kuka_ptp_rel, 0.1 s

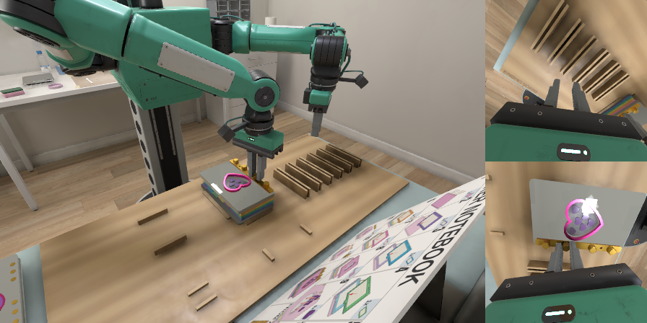R joints 110 11 -122 88 -67 64 141, 604 -9 75, 0 0 -100, -96 -27 0, 13. L joints 88 45 -84 102 89 -94 -92, 592 220 121, 1 0 -100, 51 -86 1, 24. Torso joints 549. Base. Camera 996 -348 449, -67 50 -55, 60 80 0

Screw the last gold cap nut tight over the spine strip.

R: PTP_REL {A1 -0.01, A2 0.00, A3 0.00, A4 -0.02, A5 0.01, A6 0.02, A7 0.06}
R: GRIP(23.4)
